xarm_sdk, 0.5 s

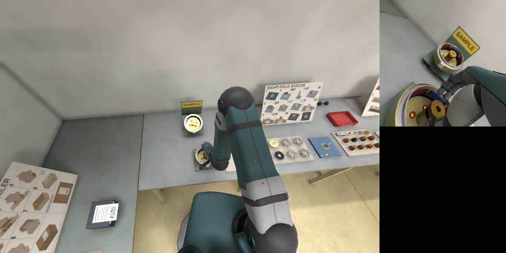R 432 194 889, 14 7 -99, 89 42 15, 45, tips 15 17 125, 24 76 125, 6 77 125. Base. Head 14 55. Camera 10 190 1758, 56 14 -82, 24 -97 0
arm.set_servo_cartesian([431.9, 193.8, 889.1, 171.3, -0.1, 115.3])
arm.set_gripper_position(397)
arm.move_thumb(14.8, 16.6, 124.7)
arm.move_index(23.8, 76.3, 125.2)
arm.move_middle(6.2, 76.6, 124.9)
base.move(0.0, 0.0, 0.0)
head.move(14.0, 55.0)

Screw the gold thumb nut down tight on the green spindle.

arm.set_servo_cartesian([447.6, 222.7, 888.8, 170.0, 0.0, 117.8])
arm.set_gripper_position(306)
arm.move_thumb(15.5, 17.9, 123.8)
arm.move_index(23.8, 76.0, 125.3)
arm.move_middle(6.1, 76.3, 125.0)
